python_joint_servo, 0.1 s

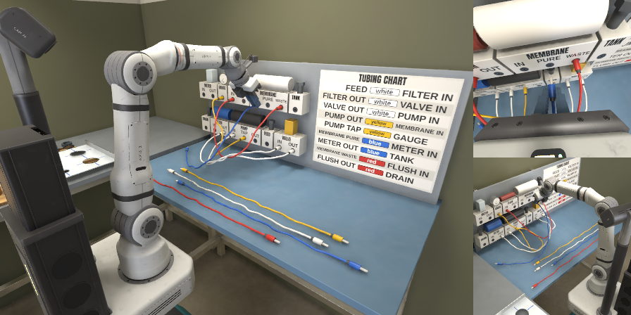R joints -3 3 92 -6 48 11, 622 14 276, 61 -5 -79, -9 -100 -1, 13. Torso joints 281. Camera -255 -664 531, 68 61 -40, 66 -75 -2
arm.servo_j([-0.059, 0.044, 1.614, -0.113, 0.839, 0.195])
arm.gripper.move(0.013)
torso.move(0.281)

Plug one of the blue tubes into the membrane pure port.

arm.servo_j([-0.030, 0.097, 1.583, -0.035, 0.810, 0.066])
arm.gripper.move(0.000)
